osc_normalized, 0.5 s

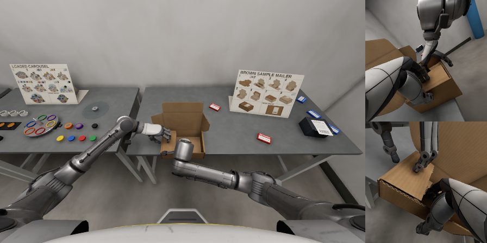R 471 4 23, -9 0 -100, 99 -7 -9, 82, tips 11 2 134, 25 100 135, 6 100 135, -11 101 131. L 516 111 85, 3 -30 -95, -8 95 -31, 37, tips 14 -24 134, 25 -77 135, 7 -77 135, -11 -79 131. Base. Head 0 50. Camera 126 1 722, 64 0 -76, 0 -100 0

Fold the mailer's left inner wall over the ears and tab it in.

[0.001, -0.002, -0.001, 0.000, 0.000, 0.000, -0.74, 0.000, 0.000, 0.000, -0.006, -0.004, 0.000, 0.006, -0.003, 0.000, 0.000, 0.000, 0.000, 0.012, 0.028, -0.304, 0.445, 0.032, -0.073, 0.26, 0.000, 0.000, 0.000, 0.000, 0.000, 0.000, 0.000, 0.000, 0.000, 0.000, 0.000, 0.000, 0.000, 0.000, 0.000, 0.000, 0.000]
